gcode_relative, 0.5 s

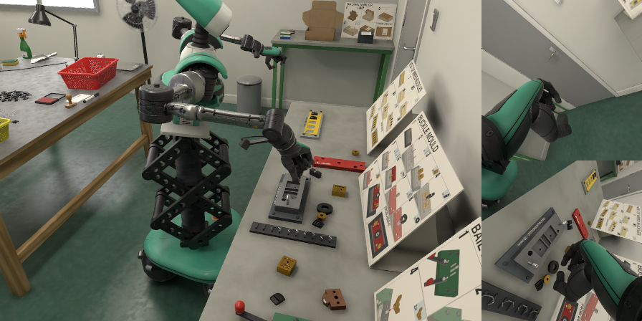R 334 -577 110, 32 -36 -88, 38 90 -22, 4, tips 18 33 107, 18 61 108, 6 43 75, -10 40 66, -21 39 60. L 442 468 128, 37 24 -90, -92 -4 -39, 14, tips 17 -27 106, 17 -67 108, 6 -44 74, -10 -40 66, -21 -39 60. Base. Camera 92 -1482 731, 7 86 -51, 100 -8 -1

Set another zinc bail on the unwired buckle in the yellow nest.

T1 G91 G1 X-57.0 Y-67.0 Z-47.2 A12.1 B13.7 C0.4 S3.7
T2 G91 G1 X0.0 Y0.0 Z0.0 A0.0 B0.0 C0.0 S13.9
